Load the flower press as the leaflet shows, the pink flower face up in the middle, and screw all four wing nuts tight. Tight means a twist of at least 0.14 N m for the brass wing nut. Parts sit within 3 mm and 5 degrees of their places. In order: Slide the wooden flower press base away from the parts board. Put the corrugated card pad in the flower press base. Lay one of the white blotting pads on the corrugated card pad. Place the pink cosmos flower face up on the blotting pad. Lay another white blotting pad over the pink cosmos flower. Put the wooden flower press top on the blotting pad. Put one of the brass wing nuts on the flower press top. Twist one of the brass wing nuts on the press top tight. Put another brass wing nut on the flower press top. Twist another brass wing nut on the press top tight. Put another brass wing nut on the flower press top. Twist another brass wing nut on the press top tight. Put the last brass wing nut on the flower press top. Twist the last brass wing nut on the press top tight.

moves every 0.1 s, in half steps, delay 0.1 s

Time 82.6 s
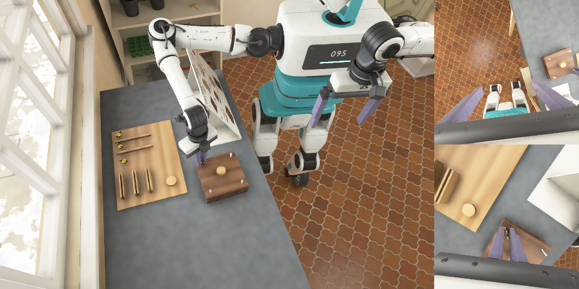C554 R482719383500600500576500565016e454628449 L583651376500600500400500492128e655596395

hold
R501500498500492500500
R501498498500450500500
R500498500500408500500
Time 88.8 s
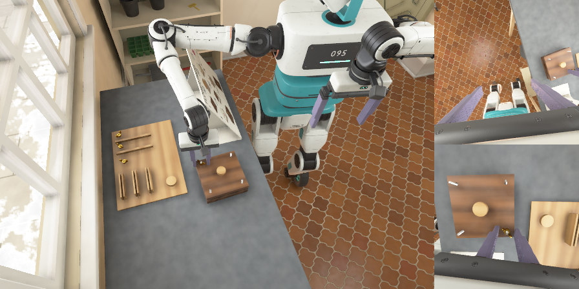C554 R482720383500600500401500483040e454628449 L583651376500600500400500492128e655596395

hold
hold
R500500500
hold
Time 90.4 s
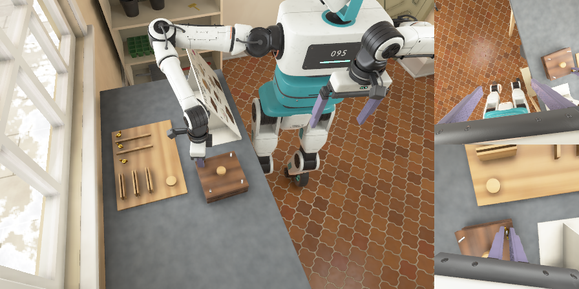C554 R482720383500600500513500599013e454628449 L583651376500600500400500492128e655596395

R500502500500608500500e499508502
R500502500500568500500
hold
hold
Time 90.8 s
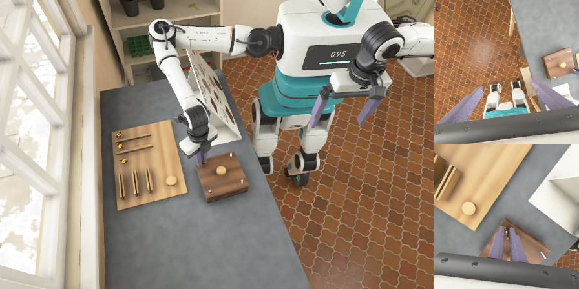C554 R482720383500600500575500566013e454629449 L583651376500600500400500492128e655596395

hold
R500502500500500500527
hold
hold
hold
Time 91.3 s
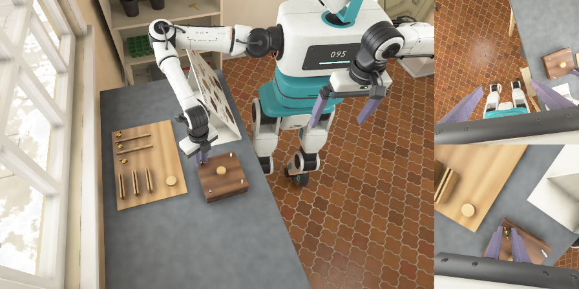C554 R482720383500600500576500565032e454629449 L583651376500600500400500492128e655596396

hold
hold
R500500500500492500500
R500500500500452500500
R500498500500408500500
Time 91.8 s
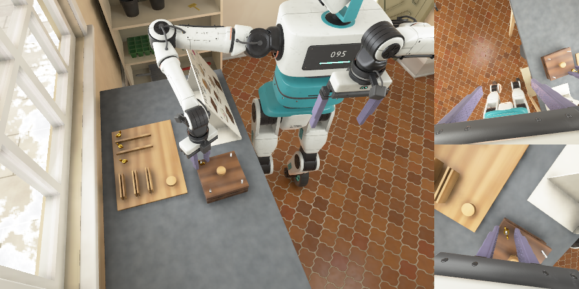C554 R482720383500600500575500567040e454629449 L583651376500600500400500492128e655596396

R499498502500388500500
R499500502500386500500
R500500500500386500500
R501500498500384500500
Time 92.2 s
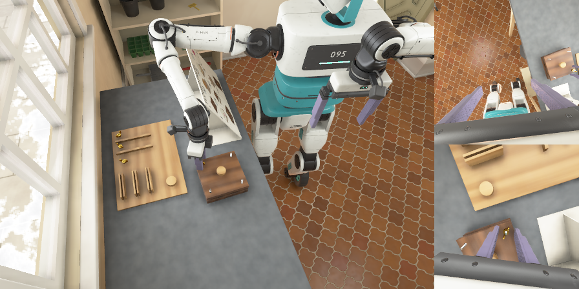C554 R482720384500600500507500600040e454628449 L583651376500600500400500492128e655596396

R501500498500384500500
R500500500500384500500
R500500500500386500500
R500500500500386500500
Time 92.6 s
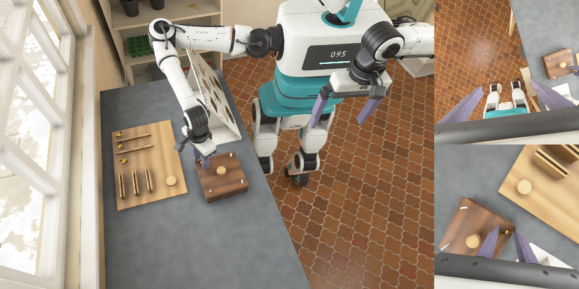C554 R482720383500600500428500569040e454628449 L583651376500600500400500492128e655596396

R500500500500384500500
R500500500500392500500
R500500500500434500500
R500500500500476500460
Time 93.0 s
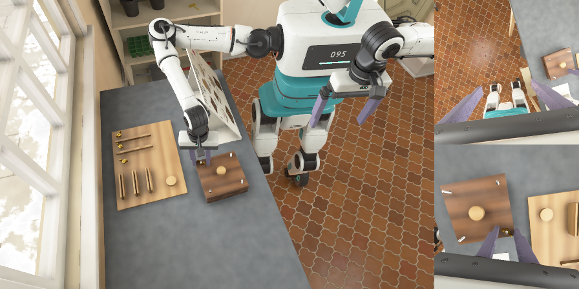C554 R482720383500600500400500492040e454627448 L583651376500600500400500492128e655596396

hold
hold
hold
hold
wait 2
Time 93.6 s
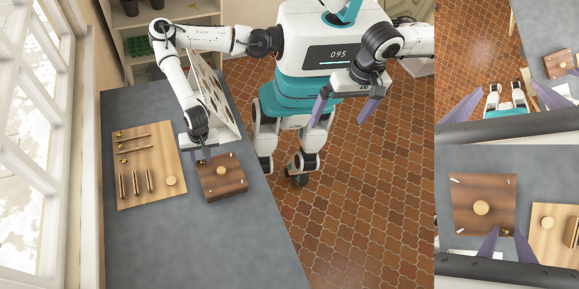C554 R482720383500600500402500481040e454627448 L583651376500600500400500492128e655596396

hold
hold
hold
R500500500500508500500
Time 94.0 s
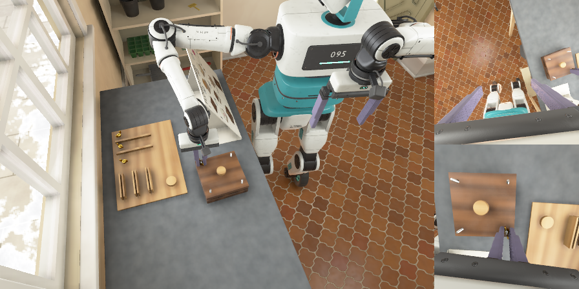C554 R482720383500600500402500481013e454627448 L583651376500600500400500492128e655596396

R500500500500550500500
R500500500500592500500e500504500
R500502500500610500500
R500502500498614499500
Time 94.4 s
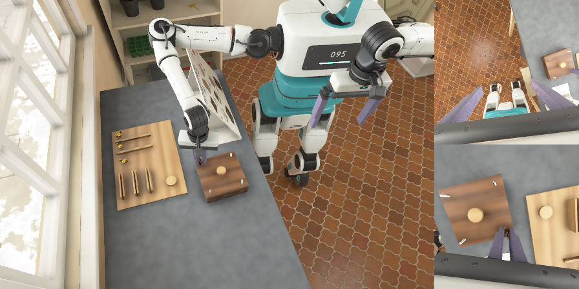C554 R482720383500600500402500517013e454628448 L583651376500600500400500492128e655596396

R500502500498616499500
R500502500500616500500
R500502500500616500500
R500502500500616500500
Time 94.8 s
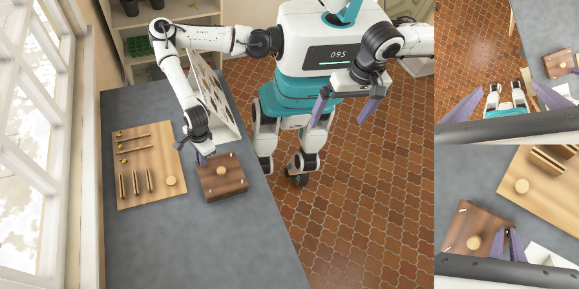C554 R482720383500600500450500586013e454627449 L583651376500600500400500492128e655597396

R500502500500614500500e497510503
R499502502500614500500
R499502502500616500500
R499502502500608500500
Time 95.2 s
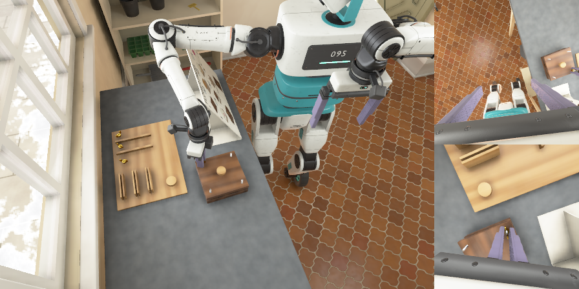C554 R482720383500600500534501594013e454629449 L583651376500600500400500492128e655596395

R499502502500566500500
R499502502501524498500
hold
R499502502500500500500
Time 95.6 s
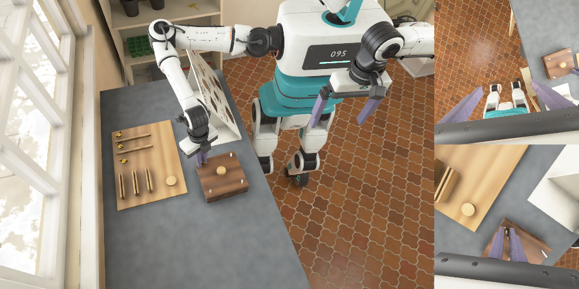C554 R482720383500600500576500565013e454629449 L583651376500600500400500492128e655596395

hold
R499502502500500500527
hold
hold
hold
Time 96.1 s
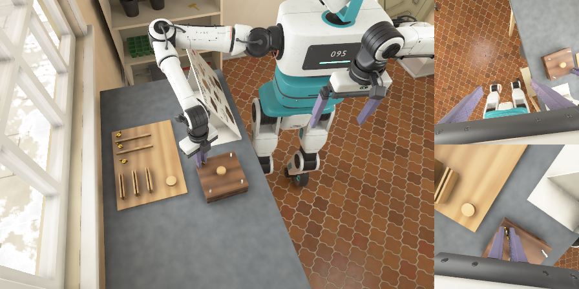C554 R482720383500600499576500565013e454628449 L583651376500600500400500492128e655596395

hold
hold
R500500500500492500500
R500498500500450500500
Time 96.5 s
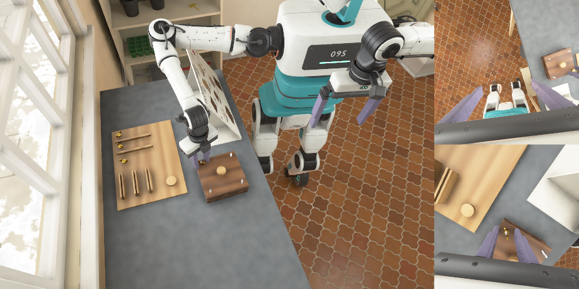C554 R482720384500600500576500565040e454628449 L583651376500600500400500492128e655596395

R500498500500408500500
R500498500500390500500
R500500500500386500500
R501500498500384500500
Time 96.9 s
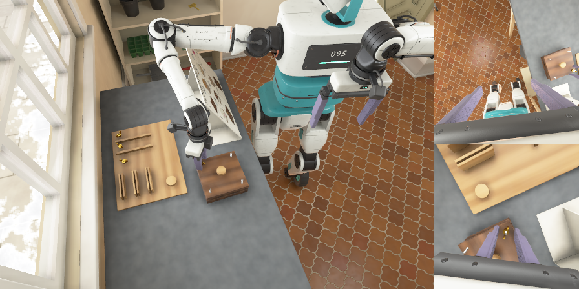C554 R482720384500600500518500598040e454628449 L583651376500600500400500492128e655596395

R501500498500384500500
R500500500499384502500
R500500500499386502500
R500500500500386500500
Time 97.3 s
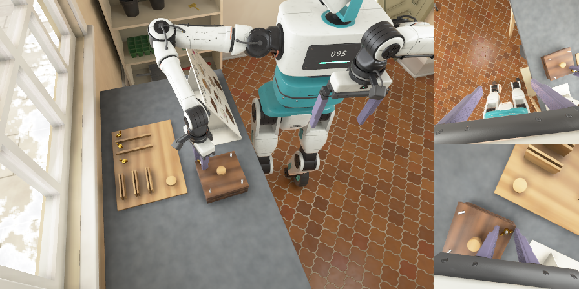C554 R482720383500600500436500577040e454628449 L583651376500600500400500492128e655596395

R500500500500384500500
R500500500500384500500
R500500500500394500500
R500500500500434500500
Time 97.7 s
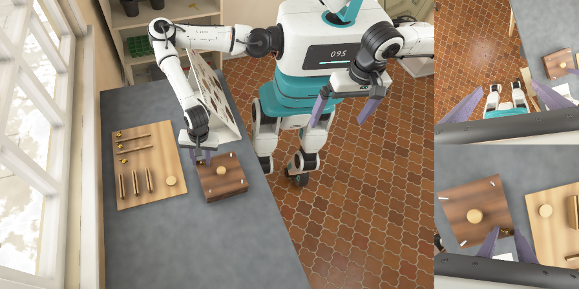C554 R482720384500600500400500501040e454627449 L583651376500600500400500492128e655596395

R500500500500476500460
hold
hold
hold
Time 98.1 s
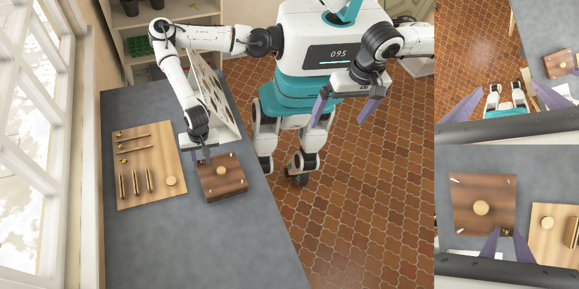C554 R482720383500600499402500481024e454627449 L583651376500600500400500492128e655596395

hold
hold
R500500500500508500500
R500500500500548500500
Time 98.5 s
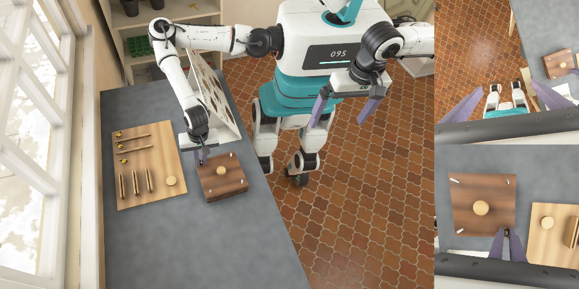C554 R482720383500600499402500482013e454627449 L583651376500600500400500492128e655596395

R500502500500592500500e500508500
R500502500500612500500
R500502500500614500500
R500502500500614500500
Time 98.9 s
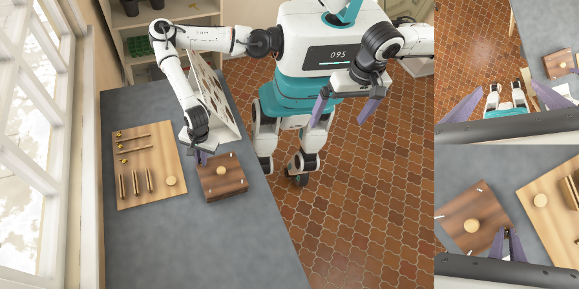C554 R482720383500600500412500548013e454628449 L583651376500600500400500492128e655597396

R500502500500616500500
R500502500500616500500
R499502502500616500500
R499502502498616499500
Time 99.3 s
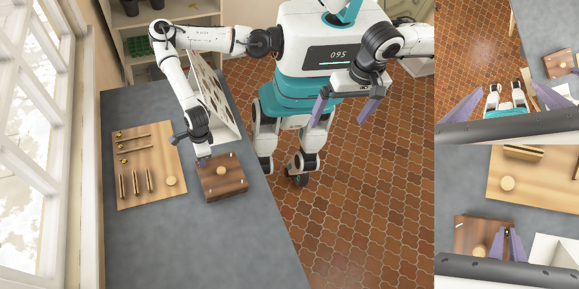C554 R482720383500600500480500598013e454628448 L583651376500600500400500492128e655597396

R499502502498616499500
R499502502500614500500
R499502502501606498500
R499502502501568498500
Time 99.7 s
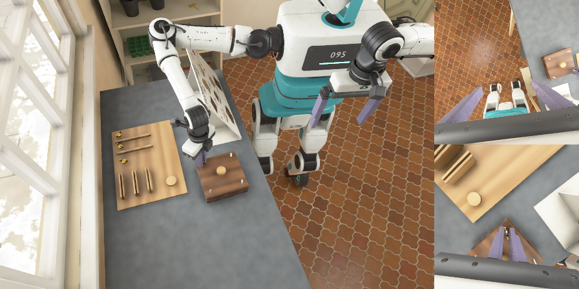C554 R482720383500600499562501579013e454628449 L583651376500600500400500492128e655597396

hold
hold
hold
R499502502502500501527
hold
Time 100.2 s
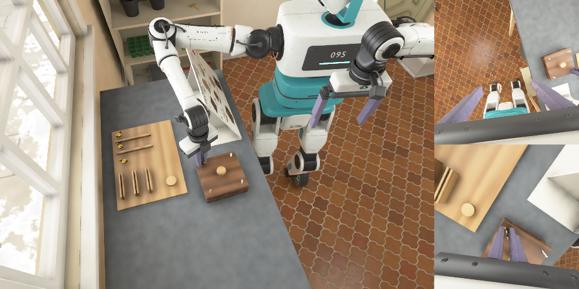C554 R482720383500600499576501565013e454627449 L583651376500600500400500492128e655597396

hold
hold
hold
hold
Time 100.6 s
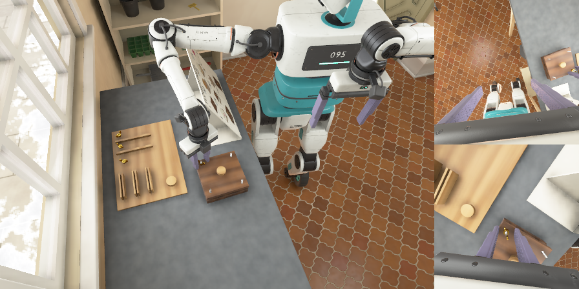C554 R482720384500600500576500565040e454628449 L583651376500600500400500492128e655597396

R500500500500474500500
R500498500500428500500e499504502
R500498500500396500500
R500500500500386500500
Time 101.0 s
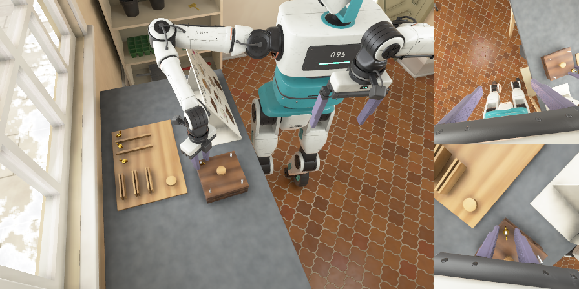C554 R482720384500600500558500582040e454628449 L583651376500600500400500492128e655597396

R500500500500384500500
R500500500500384500500
R500500500500384500500
R500500500500384500500
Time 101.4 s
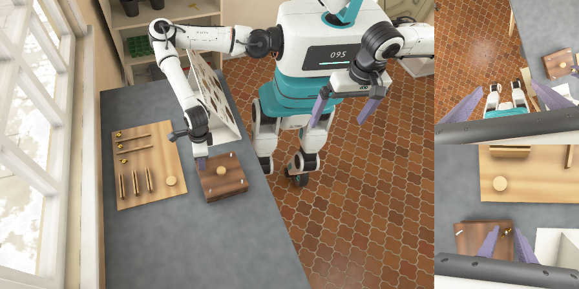C554 R482720384500600500475500597040e454628449 L583651376500600500400500492128e655597396

R500500500500386500500
R500500500500386500500
R500500500500384500500
R500500500500384500500
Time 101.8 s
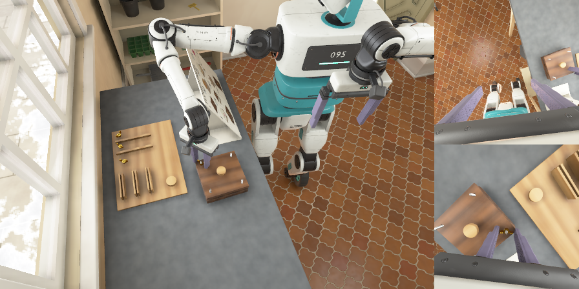C554 R482720384500600500410500543040e454627449 L583651376500600500400500492128e655597396

R500500500500412500500e500504500
R500500500500458500500
R501500498500490500460
R500500500500500500500
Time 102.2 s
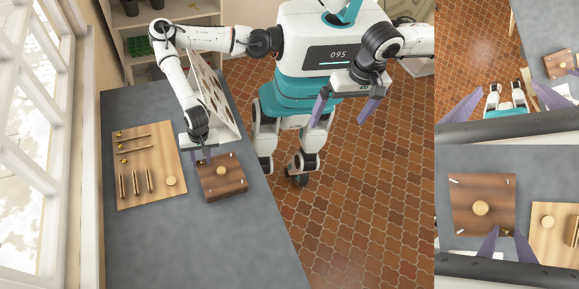C554 R482720384500600500402500482040e454628449 L583651376500600500400500492128e655597396

hold
hold
hold
hold
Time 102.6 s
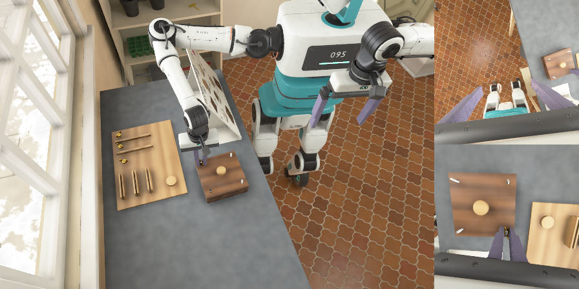C554 R482720384500600500402500482013e454628449 L583651376500600500400500492128e655597396

hold
hold
R500502500500540500500
R500502500500580500500
R500502500500594500500
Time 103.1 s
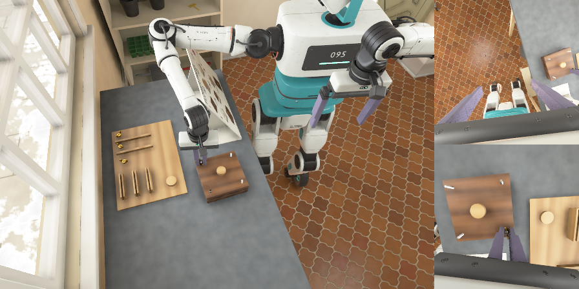C554 R482720384500600500400500502013e454628449 L583651376500600500400500492128e655597396

R500502500500596500500
R500502500500596500500
R500502500500596500500
R500502500500596500500
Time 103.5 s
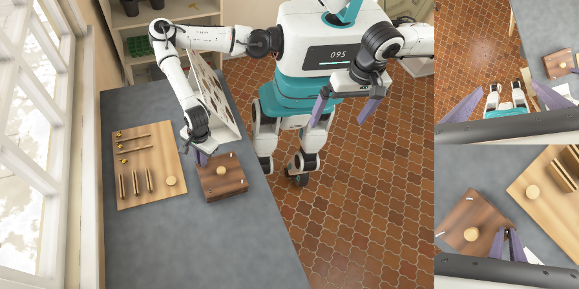C554 R482720383500600500427500568013e454628449 L583651376500600500400500492128e655597396

R500502500500592500500
R499502502500574500500
R499502502500554500500
R499502502500530500500
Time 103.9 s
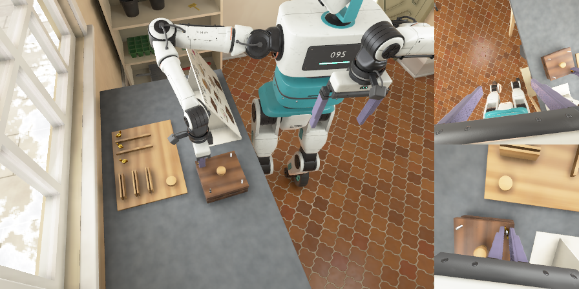C554 R482720383500600500478500598013e454628448 L583651376500600500400500492128e655597396

hold
hold
R499502502500502500523
hold
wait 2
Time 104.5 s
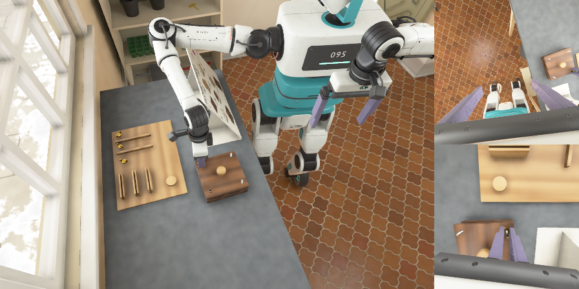C554 R482720383500600499487501599013e454627449 L583651376500600500400500492128e655597396

hold
hold
hold
hold
R498468499500498500500e499498510
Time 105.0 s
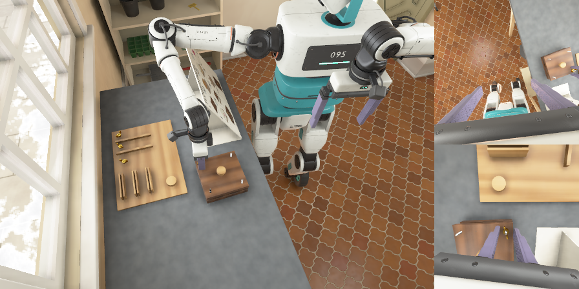C554 R482720384500600500487500599036e454627449 L583651376500600500400500492128e655597396

R492440500500490500500
R470448503500468500500
R447474507502442501497
R424496507500422500500
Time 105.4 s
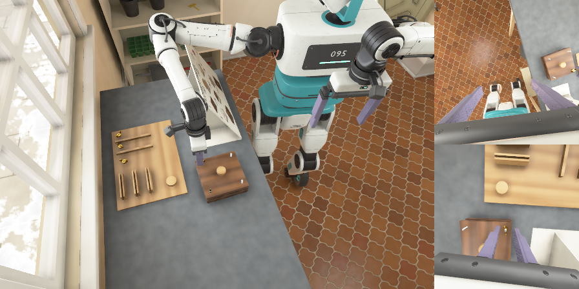C554 R479712384500600500476500597036e454624452 L583651376500600500400500492128e655596395

R413510510500408500500
R408514511500402500500
R406514511499400502500
R406512511499400502500
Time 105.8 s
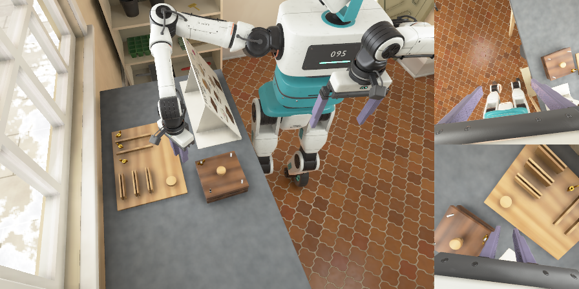C554 R461712386501600500422500562033e455620457 L583651376500600500400500492128e655596395

R406512511499400502500e498510506
R409514509499400502500
R409514509499400502497
R408514511500400500500
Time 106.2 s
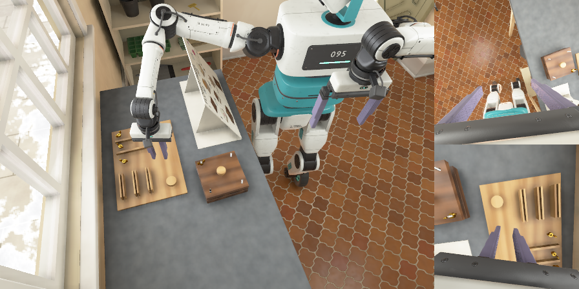C554 R441715388500600500400500492033e455622457 L583651376500600500400500492128e655596395

R408514511500400500500
R409512509499402502500
R411512510499404504500
R415512511499408502500
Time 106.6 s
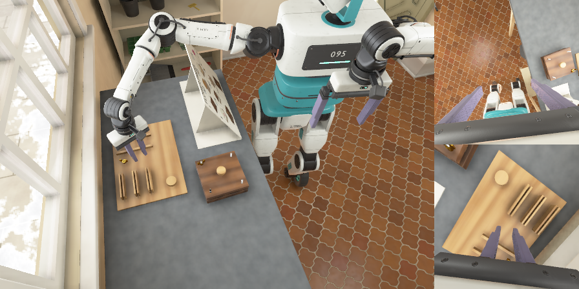C554 R421718390501600500432500427030e454627453 L583651376500600500400500492128e655596395

R417512509501410502500
R443510506501436502500
R477504502499472502500
hold
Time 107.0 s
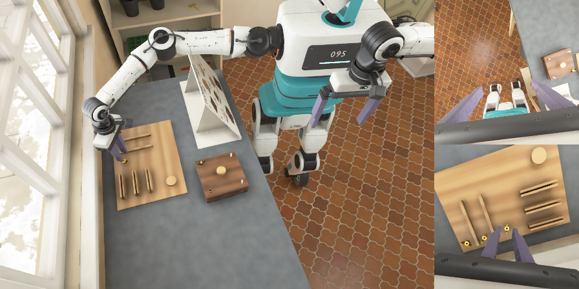C554 R404721393501600500486500401030e454634446 L583651376500600500400500492128e655596395

hold
hold
hold
hold
